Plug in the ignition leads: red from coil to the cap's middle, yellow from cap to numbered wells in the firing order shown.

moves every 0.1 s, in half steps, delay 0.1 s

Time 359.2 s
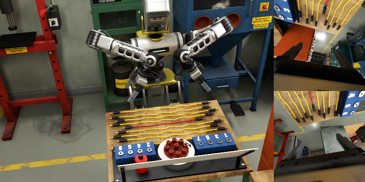C536 R476733571443582492513500401110e443672603 L574732584557582508487500599110e599674623

R496522501500500500460 L496522499500500500460e489496498
R492550502500502500460 L493550495500502500460e482500492
R488578503500502500460 L490578494500502500460e483518479
R488604501500502500468 L490604492500504500460e486538466
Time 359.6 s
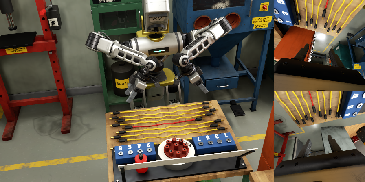C536 R475740571443582493512500401041e442674601 L572740583557582507487500599053e597674622

R488616501500502500500 L490616494500504500486e490558457
R490614502500502500500 L491614496
R493604504500502498500e503560467 L491606496
R495588503500502498500e498562472 L493588495498502500500
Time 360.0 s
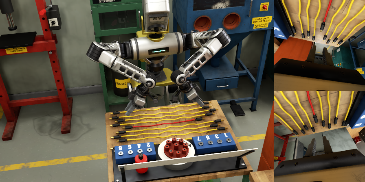C536 R473765572442581494511500401024e443684594 L571765582557582506489500599024e594686613

R496570501e501550479 L496570499
R500546500e501536485 L498546500
R500530500e498528490 L500530500
R500516500e495522495 L500516498
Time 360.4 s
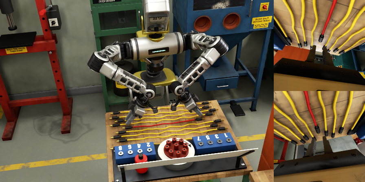C536 R472778572443582494510500400024e443695589 L570778581558582505490500599024e591694609

R500508500e493516497 L500506500
Re496508499 L500502500
hold
hold
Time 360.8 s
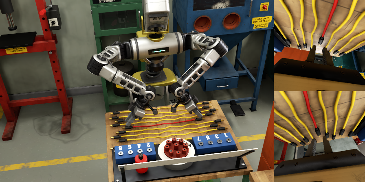C536 R472780572443582494510500400024e442699588 L570780581557582505490501600024e591696608

hold
R504518501 L498518500502500502500
R506536501500498500500 L494538501
R500540500 L498542500e504536491
R494532501 L504530499e511536493
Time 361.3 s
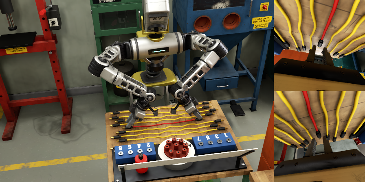C536 R473784572443582494510500401024e444701587 L569784581557582506490499599024e590699607

R496518501 L506518501e512524497
R498508500 L502508500
L500504500
hold
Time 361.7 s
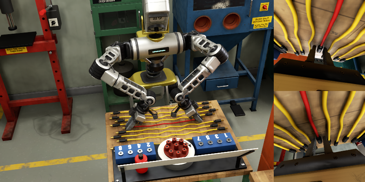C536 R472789572443582494511500401024e444704587 L570789581557582506490499600024e592704606

hold
R500502498502500500476 L500504500500502500476
hold
R500502500500500500500
hold
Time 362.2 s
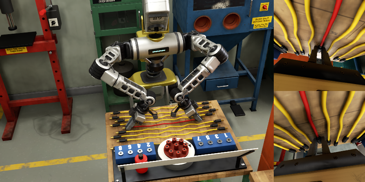C536 R472789572443582494511500401014e444704587 L570789582557582505491500600014e592704606

hold
hold
R500498500 L502500498500500502500
R500492500499502496500 L502492498499498504500
R499474496493510485500 L502476498489490513500
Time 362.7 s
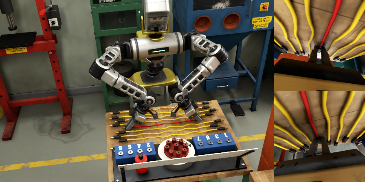C536 R472788572443582494511500401014e444704587 L570789581557582506491500600014e592704606

R500460492484518473500 L499460494479482523500
R505454476477526462500 L494456483473474533500
R509452457475530454500 L491456467468470540500
R509448441475530452500 L485454452466468540500
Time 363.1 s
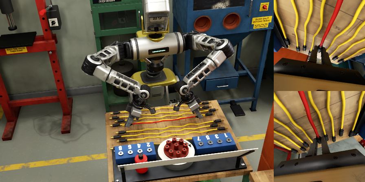C536 R472781569458590491497488401014e433700592 L569781579542591500477511597014e602698611

R510444428473530455500 L479448441466470540500
R512440419474530457500e458496530 L470446431466470539500e530488524
R513440413476530456500e468498524 L463446426466470539500e516490515
R514442409476530456500e477504517 L452448425468472538500e505496505
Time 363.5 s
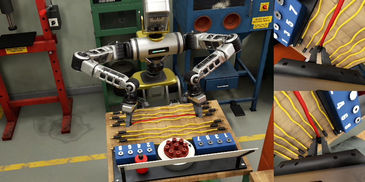C536 R475769554488597478468476408014e420699600 L565770567515597482450524583014e612696618

R514446407476528456500e484508512 L445452420468472538500e497502497
R516452408474528457500e487510507 L439458420468472538500e487506489
R514458409473530455500e490514502 L433462421466472539500e480508484
R515468413473530455500e494520499 L429472424466470539500e475512481
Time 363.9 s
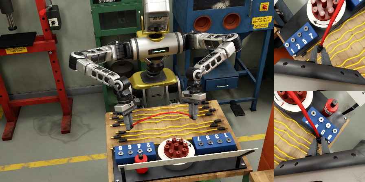C536 R478757534513591461441476423014e416700602 L553760550494591459427524564014e611696617

R518480416473530455500e499522494 L429482424466470540500e468520476
R524492415473528455500e509524486 L432490419466472540500
R532498415476528456500 L440498415467472536500
R534508425479524464500 L454508422472476531500
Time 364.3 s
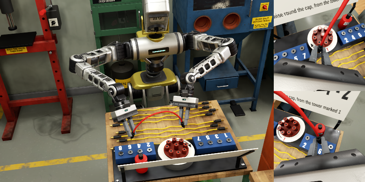C536 R482751515531573439419487443014e416704601 L538755532482574435409512540014e604700612

R533516437484518473500 L469516433477482526500
R527516455490510484500 L483516453485490516500
R518514471496504493500 L491514469493496506500
R509508486 L495508485
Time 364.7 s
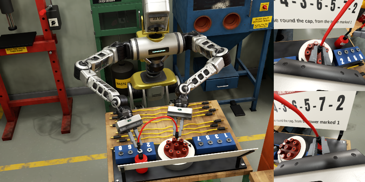C536 R488754501535558427410500456014e422710595 L531757518479558421403500525014e596710606

R503504495 L497504495
L500502498
hold
R502502500
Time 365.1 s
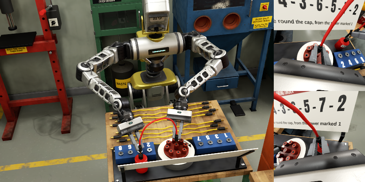C536 R489754499536558426410500457014e424711594 L530758515479557421403500525014e594711606

hold
R500502500
R500506500498500500500 L498504500
R500512500 L498508500
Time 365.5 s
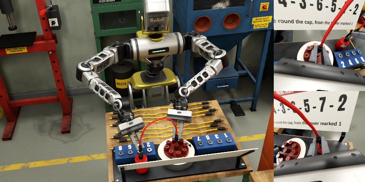C536 R490755499536558427410500457014e425711594 L530758515479557421403500525014e594711606

R500514500 L500512500
R500514500 L500512500
R500514500 L500514500
R500514500 L500514500
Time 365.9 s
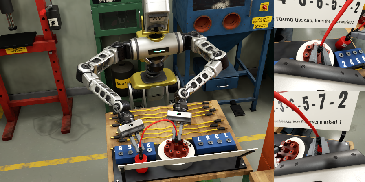C536 R489757499536557426410500457014e424713594 L530760515479557421403500525014e594713605

R500516500 L500512500502500500500
hold
hold
hold
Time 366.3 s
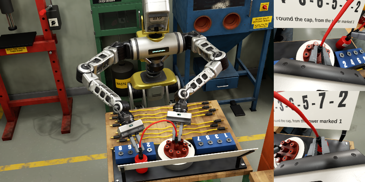C536 R489758499536556426410500457014e424713594 L530761515480557420403500525014e594714605

R502522500502500502500 L500522500504500499500e493502497
R502540500505500503500 L500540502506500499500e491510496
R502562500507500505500 L500560502508500498500e491524496
R502576500512500506500 L500576502512500497500e487532495
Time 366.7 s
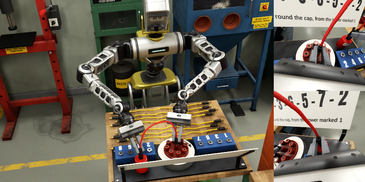C536 R489760499535556425410499457014e425714593 L530763515480557420403501525014e593714605

R500574500 L500574502e487524495
R500566500513500505500 L500564502
R500534500511500504500e502496500 L500530502512500497500
R502500498507500503500e498486502 L500498500506500499500
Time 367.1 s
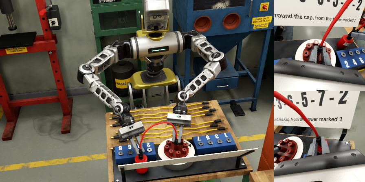C536 R489761499535555425410499457014e425715593 L530764515480556419403501525014e593716605

R502492500504500501500e498486502 L500490502
L500488502
R502490500 L500488502
hold
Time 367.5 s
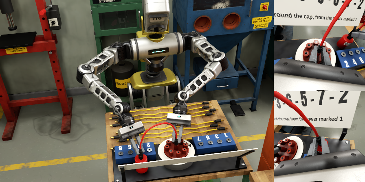C536 R489761499535558426410500457014e425713593 L530764515480558421403501525014e593714605

R502490500498500500510 L500488502498500500510
R500492500498500498507 L500488502498500500507
R498500502 L501496504
R497504505500500500500 L501502504
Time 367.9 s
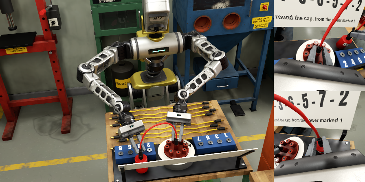C536 R490759499535557426410500457021e425713593 L530762516480557421403501525021e593713605

R493500514 L505498513
R483492535 L512492536
R474486555501498504500 L517488558502502498500
R466486569510490516500 L529486573513510487500
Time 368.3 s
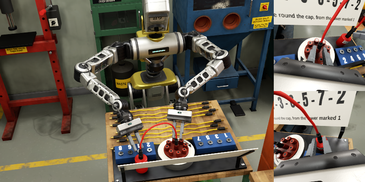C536 R487759504535557426410499457021e421713596 L532762521480558421403501525021e597712606

R462492576520480532500 L537488580524522472500
R467500571524470544500 L543496570532528462500
R472506560529466549503e503464505 L543504556537532457503
R474510549530466551500e517464494 L545508545539534456500
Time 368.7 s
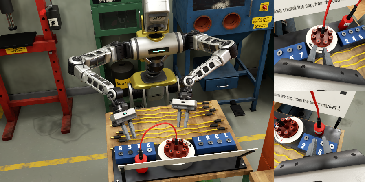C536 R479757519529575440420484441021e413707603 L540759537483575436410515541021e606702612

R475510545530466551500e527468486 L550508540539534456500
R474514541530466553500 L555510535539532456500
R473516537530466551500 L560512529539532456500
R474520530530468551500 L565516524539534456500e473494490
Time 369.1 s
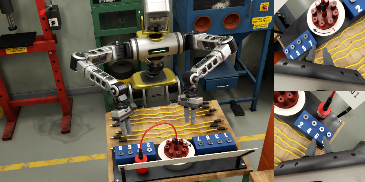C536 R474759529508593464447474419024e418700601 L551761545499593464431525568024e605696613

R477524526528468551500 L568518519537534457500
R479526523528468551500 L567520514537532457500
R478530519528468549500 L566526510537532457500
R480534513528468549500e567500469 L564530504537534457500
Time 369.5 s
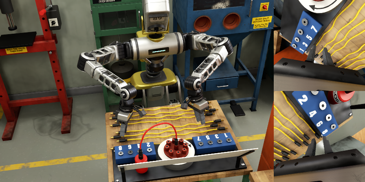C536 R468764534478596483479479405024e429698595 L566766549524596489459520589024e598697610

R484536510528468549500 L562532500535532457500
R487542507524472544500 L553540500532528460500
R488548503520478534500e546542475 L545544498525524468500
R492544502513486522500e525542484 L530542497516516480500
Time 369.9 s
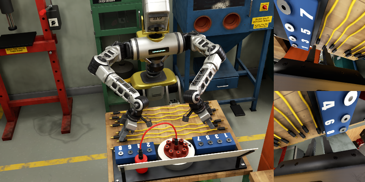C536 R465773536449586493506495400024e443700588 L579774550551586505484504599024e589704605

R496536501504494509500 L516536496506506492500
R498522500501498504500 L506522499502502498500
R500512500 L502510500
hold
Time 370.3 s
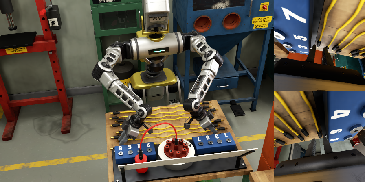C536 R464780537442582494511501401024e447707585 L582780549557582506489500599024e585709604

hold
hold
R482516500500500498500 L517516502
R465530500 L534530505e530520504
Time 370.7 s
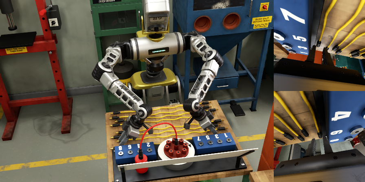C536 R464780536443582494511500401024e447707585 L582780549557582506490500599024e585710604

R469528499e474524504 L531530503
R484516500e482520502 L517518502
R491508506498500500500e486508503 L505506505
R497502513 L500502508498500500500
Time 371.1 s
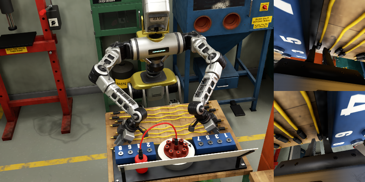C536 R458786537443582494511500401024e442711586 L588786550557582506489500599024e590713604

R498502517 L500502510
R499504513 L500504510
R499510506 L499510506
R500516502 L500514500
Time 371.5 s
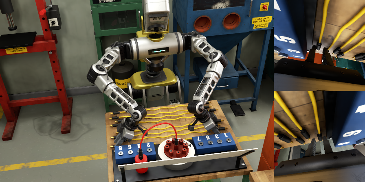C536 R458786539443582493511499401024e440711587 L588786552557582505489501599024e592712605

R500516500 L500514498
R502510500 L500510498
R500504498 L500506500
hold
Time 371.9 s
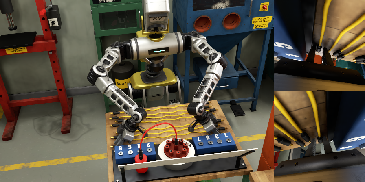C536 R458788540443582493511499401024e441712586 L588789552557582506489501599024e591714604

hold
R500504500500500498476 L500504500500500500476
hold
L500504498500500500500
hold
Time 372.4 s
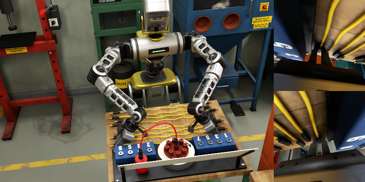C536 R458789540443582494511499401015e440712587 L588789552557582505489501599014e591714604

hold
hold
R501500496 L500500500
R502494498499500496500 L500494500499498504500
R500480500493508487500 L500478498495496513500
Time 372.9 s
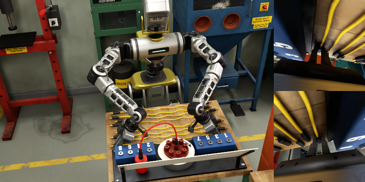C536 R458788539444582494511499401014e440712587 L588788552557582506489501599014e591714604

R500464502486516474500 L499462496489492525500
R502462502479524464500 L495458487484488537500
R505466497476530456500 L489460478482486545500
R506468492475532454500 L480456468480486548500
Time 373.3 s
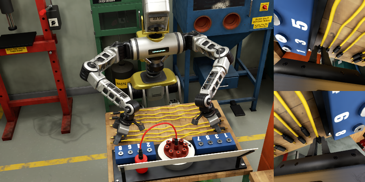C536 R458782540461592489495487401014e431709591 L587781550537593501481507598014e600709608

R510464490475530452500e438492543 L472450459480484548500e533486517
R513462487473530453500 L460448450480484548500
R515460484473530453500 L448446444480486548500
R517462484475530452500 L438450442480486548500
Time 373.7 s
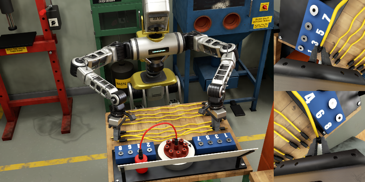C536 R461774537492597476465475410014e417708600 L580770540503599488466512593014e607707612

R518464481475530454500 L429452440480484548500
R520470481475530454500 L418458438480484546500
R522474481475530454500 L413466440480486546500e479516488
R522480481475530454500 L409474443478486546500e480522486
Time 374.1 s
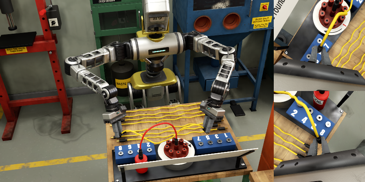C536 R465766533517589457437476426014e407710608 L563760527471591472452511587014e605710610

R526486478473530455500 L408482445478484548500e483534489
R531494464473528455500 L407492443480486546500e470542484
R534500451476526458500e496512501 L413500442481486541500e457546483
R533508445482524465500e517518476 L425508447485488534500e451546484
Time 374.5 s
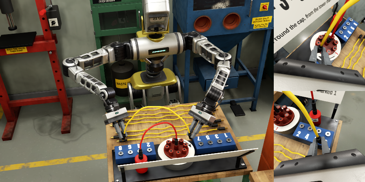C536 R471763526532570436416489446014e403715613 L543756514446571455440505580014e600716607

R531514448486518473500e522524470 L443516456488492527500e450542489
R522514460490510484500 L462516468493496516500
R513510475 L477512481497498505500
R507504486500502498500 L488506492
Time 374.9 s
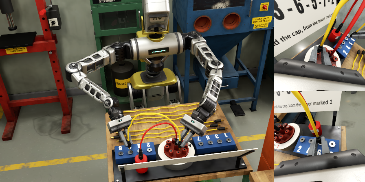C536 R477766517536557426410500456014e407719608 L532759506438558447435499576014e588725604

R503502493 L495504497
L498502498500500500500
L498500500
hold
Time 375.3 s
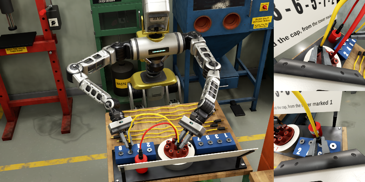C536 R477767515536557426410500457014e409719606 L531760505438558447435500576014e585725603

hold
hold
R498504500 L500504500
R498510500498500502500 L500508500
R498512500 L500512500
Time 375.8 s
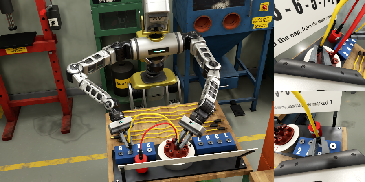C536 R477767515536557426410500457014e408719606 L531760505438558447435500576014e585725603

R500514500500500500500 L500512500
R500514500 L500514500
R500512500 L500514500
R500510500 L502510500500500500500
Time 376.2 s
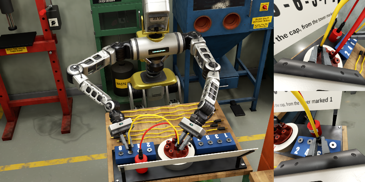C536 R477769515535557426410500457014e409721606 L531762505438557447435500576014e585727603

hold
hold
R498522500504500501500 L502522500502500498500
R498540500505500503500 L502538500503500497500
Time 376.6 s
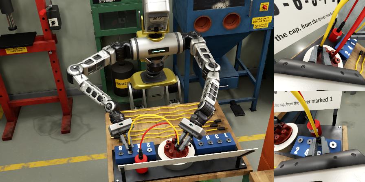C536 R477770515535557425410499457014e409721606 L531763505437557447435500576014e585728603

R498562500507500505500 L502558500507500494500
R498576500512500506500 L502574500508500492500
R498578500 L500570500
R498564500 L500562502
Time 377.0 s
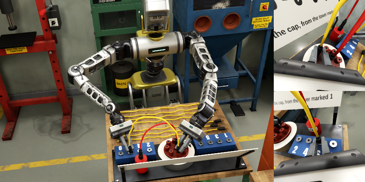C536 R477773515535556425410499457015e410723605 L531766505438556445435501576014e581730603

R498530500511500504500 L500530500509502494500
R498498500506500501500 L500496500505502497500
R498490500 L502488502
R498488500 L502488502502500500500
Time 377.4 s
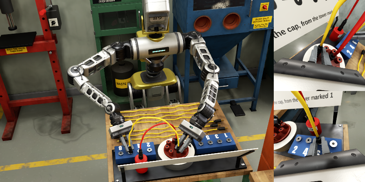C536 R477773515536557426410500456014e409723606 L531766505437557447435500576014e584730604

hold
R498488502
R498488502498502500510 L500488502498500500510
R498488502498502500507 L500488502498500500507
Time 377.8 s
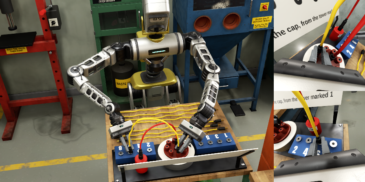C536 R477773515536558427410500456014e409723606 L531766505438558447435499576014e584729604

hold
hold
L502502500
R499500504 L505500505
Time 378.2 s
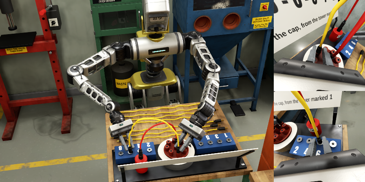C536 R477771515535557426410500457021e409722606 L531764505438557447435500576021e584729604

R494498512e492490508 L510498510
R486494530 L525492521e556490514
R478486550500498502500 L543486535502500498500e581484523
R472484566507492515500 L561486554507504486500e586464526
